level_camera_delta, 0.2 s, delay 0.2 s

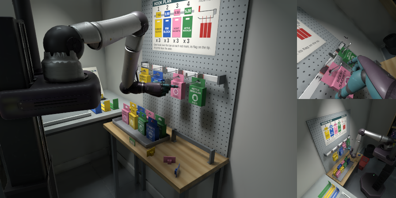R 114 260 1045, 83 4 55, 55 0 -83, 69, tips 15 -10 124, 15 103 125, 7 44 74, -10 40 66, -21 39 59. Base. Camera 606, 0 31 95, 100 0 0

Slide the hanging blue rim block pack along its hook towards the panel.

R415501560501497500501t500500500i501500500m500500499r500500499l500500500 B500500500
